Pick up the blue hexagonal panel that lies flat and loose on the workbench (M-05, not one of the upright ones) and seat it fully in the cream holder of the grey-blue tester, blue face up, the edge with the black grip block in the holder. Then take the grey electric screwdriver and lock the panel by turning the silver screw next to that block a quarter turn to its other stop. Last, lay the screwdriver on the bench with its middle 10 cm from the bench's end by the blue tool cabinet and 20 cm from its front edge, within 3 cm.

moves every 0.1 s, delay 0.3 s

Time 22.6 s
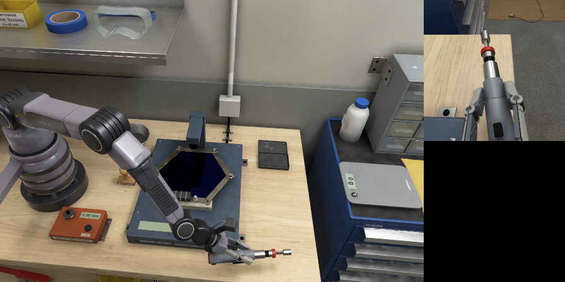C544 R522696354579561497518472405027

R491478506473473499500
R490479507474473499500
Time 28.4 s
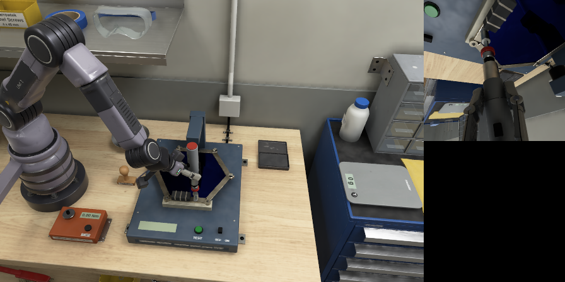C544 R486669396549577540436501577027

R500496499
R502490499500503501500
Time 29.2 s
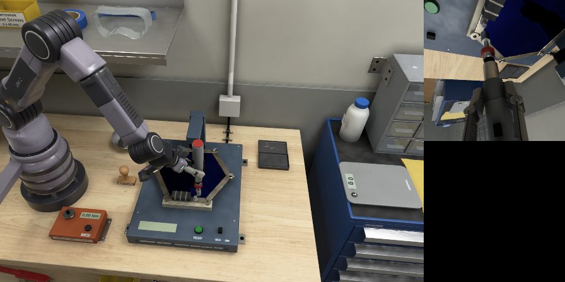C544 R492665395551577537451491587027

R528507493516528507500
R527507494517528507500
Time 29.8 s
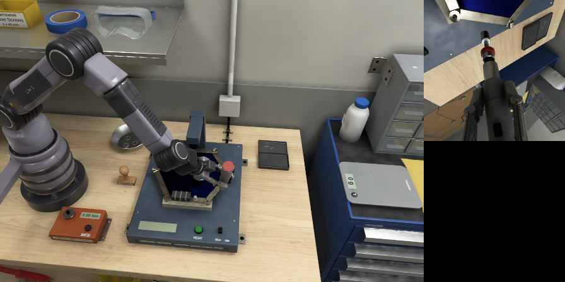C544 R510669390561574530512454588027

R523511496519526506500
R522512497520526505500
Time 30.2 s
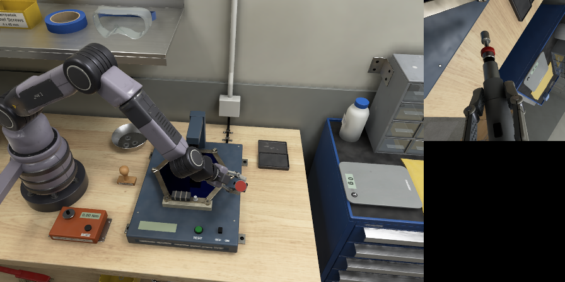C544 R519673389564572526544437564027

R519514499521525505500
R518515499521525504500
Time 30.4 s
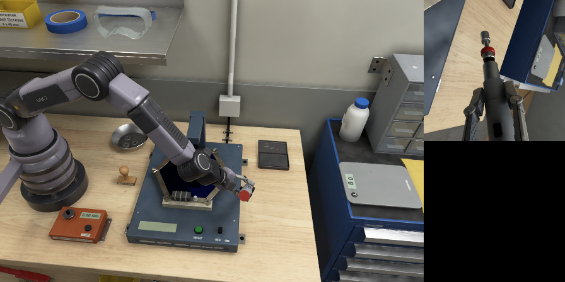C544 R525677388567570524560430538027

R518515500521525504500
R517516501522525504500
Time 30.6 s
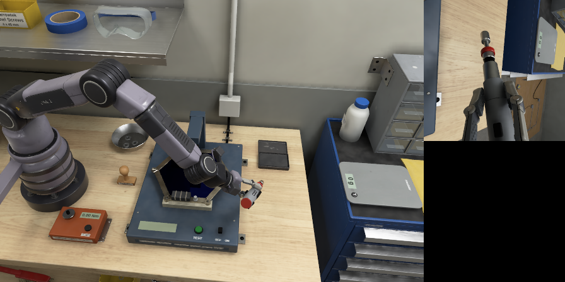C544 R529680388569569522568428514027

R516517501522525504500
R515517501522524504500
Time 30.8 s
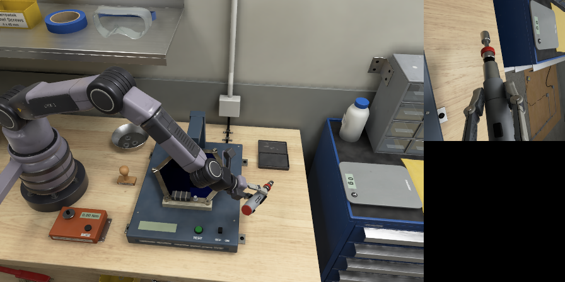C544 R534684388571568520570430489027

R514517501522524504500
R513518502523524503500
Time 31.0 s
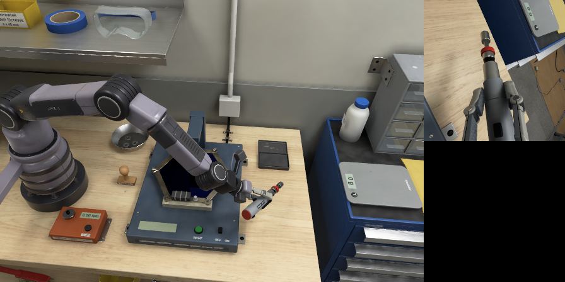C544 R537688388572567518568436464027

R513519503523523503500
R512519502523523503500
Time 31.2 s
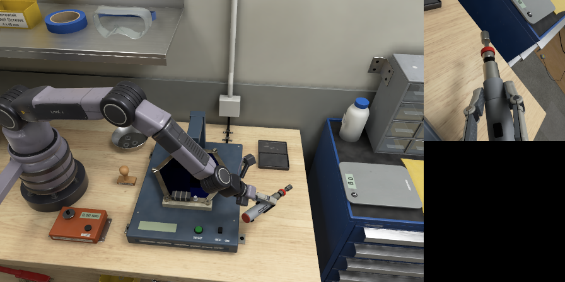C544 R540691388573566516562446442027

R511519503523523502500
R510521503522522502500
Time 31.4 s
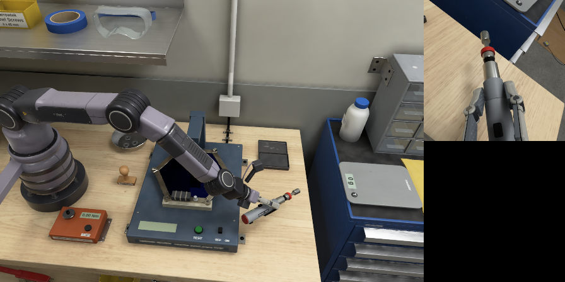C544 R543696389575565515551459424027

R509522503520520502500
R506522502515514501500
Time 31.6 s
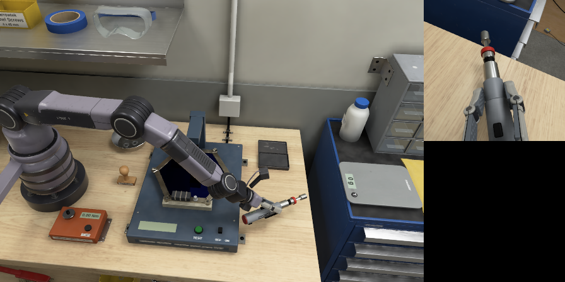C544 R546700389576564513537475410027

R503522501510509501500
R501518501505505500500
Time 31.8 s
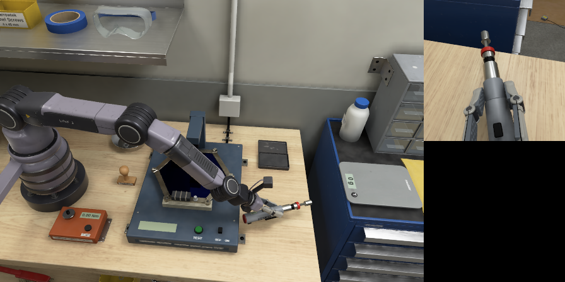C544 R548705390577563512523490403027

R500511501
R500505500
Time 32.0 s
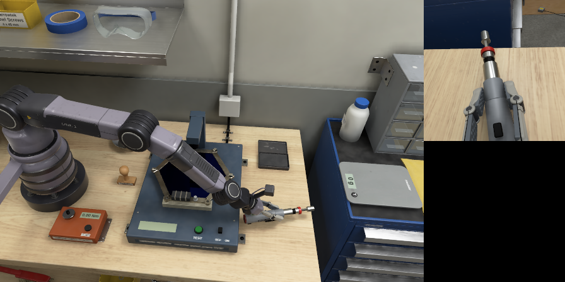C544 R549710390577562511515499401027

hold
R500499500500500501500
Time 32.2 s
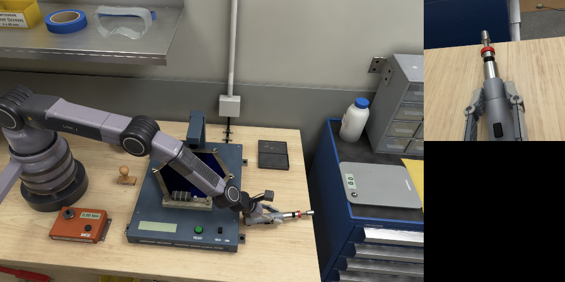C544 R549713391578562511514500401027

hold
hold
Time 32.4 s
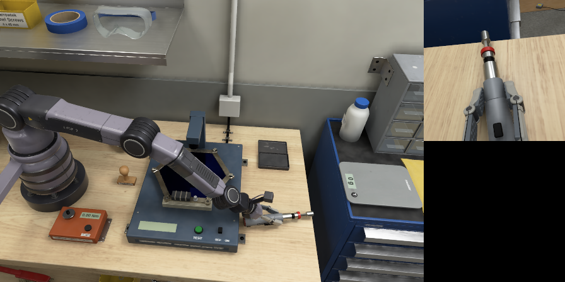C544 R549714391578562511514500401027

hold
R500501500
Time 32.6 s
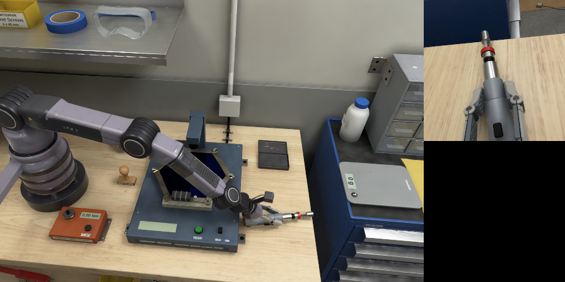C544 R549714391577562511514500401027

R500504500
R500505500
R499506500
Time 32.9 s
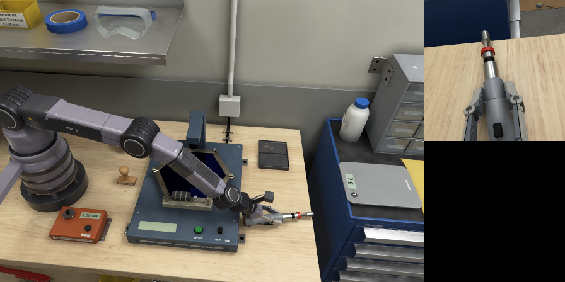C544 R549714391577562511514500401027

R500499500
R499499500
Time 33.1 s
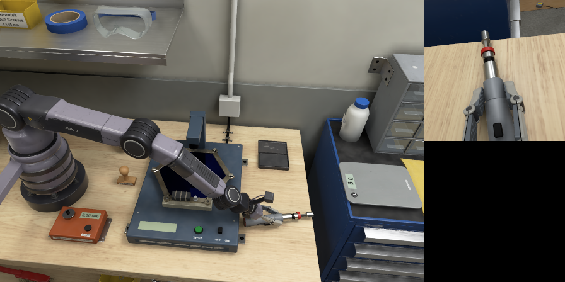C544 R549715391577562511514500401027

hold
hold
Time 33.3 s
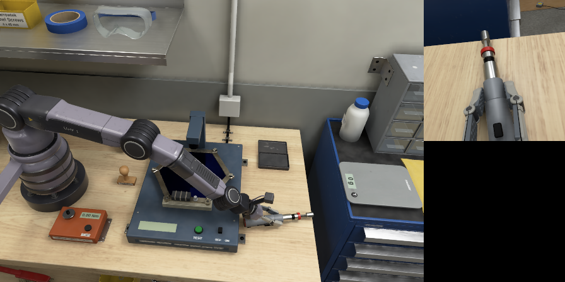C544 R549715391578562511514500401027

hold
hold
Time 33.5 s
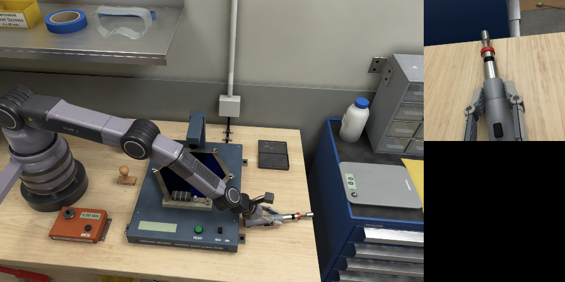C544 R549715391577562511514500401027

R500499500500500500524
R500498500
R500487499
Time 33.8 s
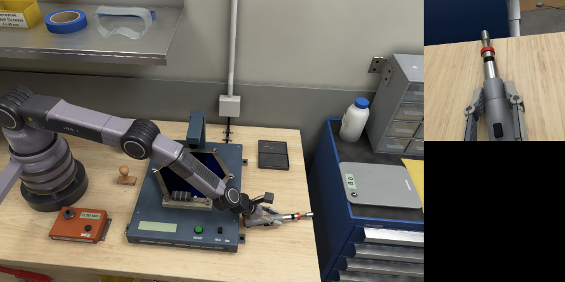C544 R549715391577562511514500401027

R497475499500500500530
R490465499
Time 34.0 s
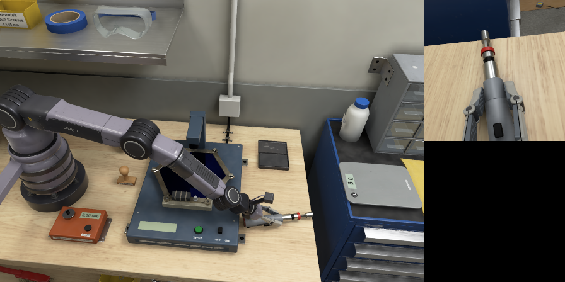C544 R549715391578562511514500401028

R482462498500499500523
R481467497
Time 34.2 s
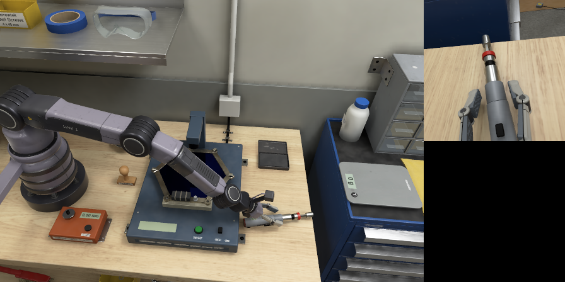C544 R549711390578562511514500401042

R483475498500500501500
R490486499
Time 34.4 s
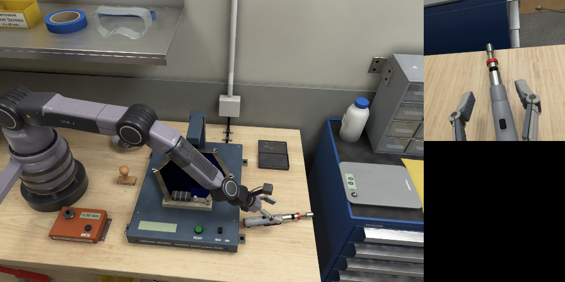C544 R546703390578562511514500401059

hold
hold
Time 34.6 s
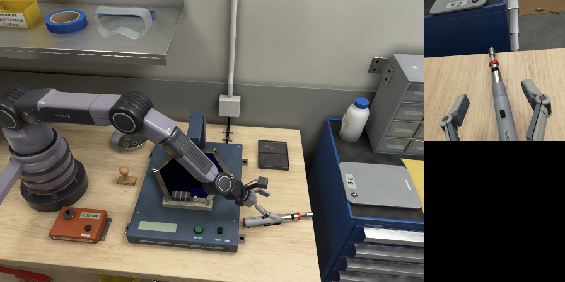C544 R542696390578562511514500401069

hold
hold
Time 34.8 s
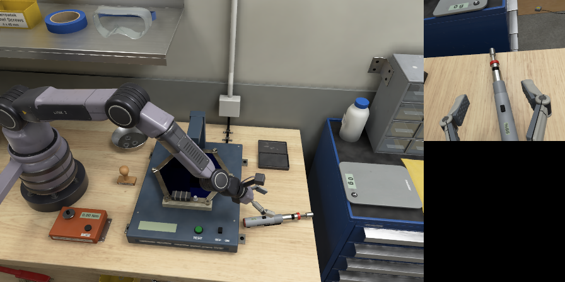C544 R540693389577562511514500401069

hold
hold
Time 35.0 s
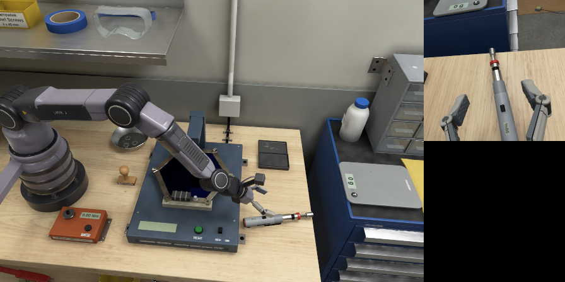C544 R540694389577563511514500401069

hold
hold
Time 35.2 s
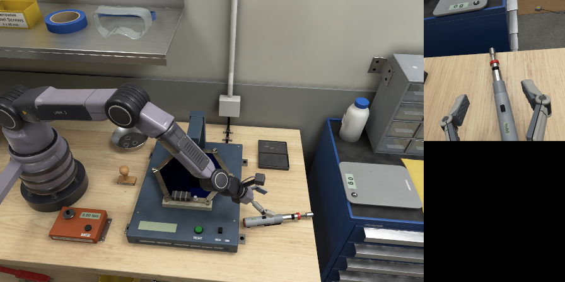C544 R540694389577563511514500401069

hold
hold
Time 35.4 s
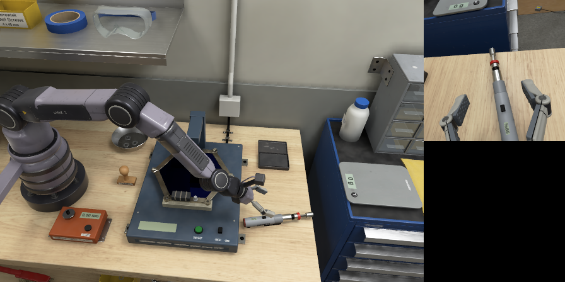C544 R540694389577563511514500401069

hold
hold
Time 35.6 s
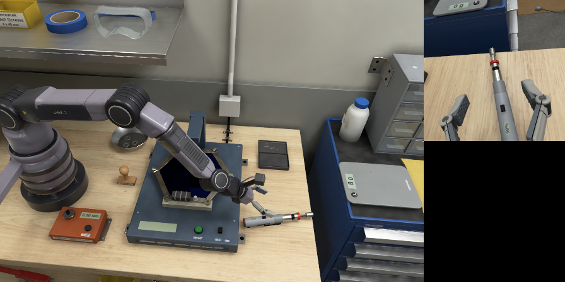C544 R540694389577563511514500401069

done
